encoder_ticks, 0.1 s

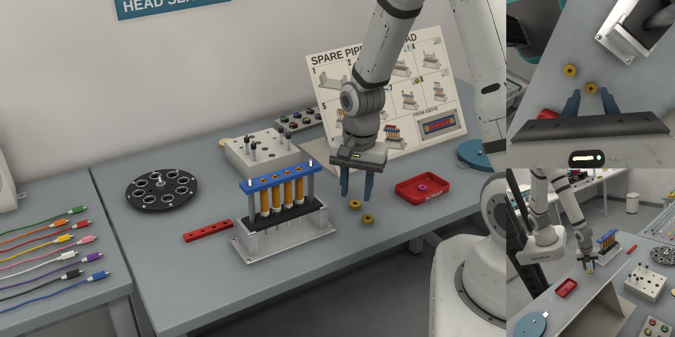R joints 46 27 131 1 22 -131, 331 -279 44, 1 0 -100, 99 -11 1, 39. Torso joints 484. Base. Camera 234 622 665, 29 -80 -52, -95 -31 -6
2572,2350,3540,2057,2300,561,39,484,0,0,2048

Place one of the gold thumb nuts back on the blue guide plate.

2572,2356,3540,2057,2294,561,39,484,0,0,2048
